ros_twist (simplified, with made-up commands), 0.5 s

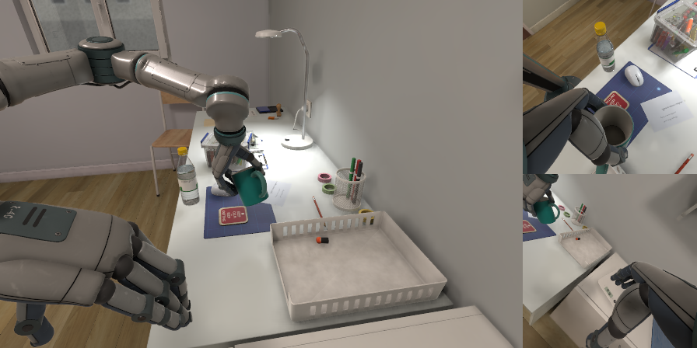R 489 0 930, 0 0 -100, 88 47 0, 93, tips 15 -10 122, 21 103 119, 4 105 123, -13 105 119, -28 101 98. L 513 434 821, 52 28 -81, 84 -3 54, 64, tips 14 -7 123, 21 -86 123, 4 -85 123, -13 -81 120, -28 -81 106. Camera 648 -130 1152, -15 86 -48, 99 16 -2

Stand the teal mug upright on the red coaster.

right_twist: {linear: {x: 0.000, y: 0.000, z: 0.000}, angular: {x: 0.00, y: 0.00, z: 0.00}}
right_gripper: {position: 0.093}
right_thumb: {thumb_x: 0.000, thumb_y: 0.000, thumb_z: 0.000}
right_index: {index_x: 0.000, index_y: 0.000, index_z: 0.000}
right_middle: {middle_x: 0.000, middle_y: 0.000, middle_z: 0.000}
right_ring: {ring_x: 0.000, ring_y: 0.000, ring_z: 0.000}
right_little: {little_x: 0.000, little_y: 0.000, little_z: 0.000}
left_twist: {linear: {x: -0.079, y: 0.046, z: -0.050}, angular: {x: 0.44, y: 0.55, z: 0.07}}
left_gripper: {position: 0.049}
left_thumb: {thumb_x: 0.000, thumb_y: 0.000, thumb_z: 0.000}
left_index: {index_x: 0.000, index_y: 0.000, index_z: 0.000}
left_middle: {middle_x: 0.000, middle_y: 0.000, middle_z: 0.000}
left_ring: {ring_x: 0.000, ring_y: 0.000, ring_z: 0.000}
left_little: {little_x: 0.000, little_y: 0.000, little_z: 0.000}
